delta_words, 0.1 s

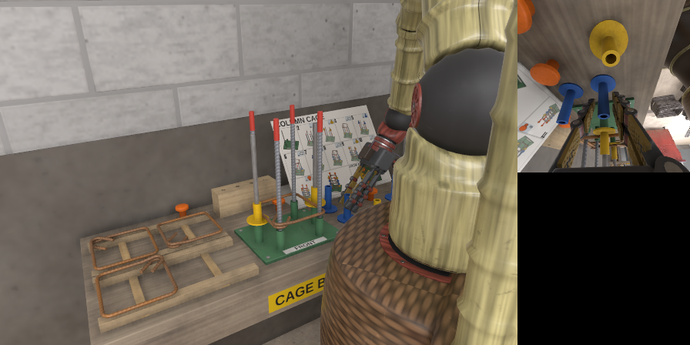R 240 457 952, -54 82 -17, 31 0 -95, 36. Base. Camera 518, -2 35 94, 100 5 0

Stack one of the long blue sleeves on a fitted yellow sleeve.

R down 3 tipaway 0 close 36 B500500500
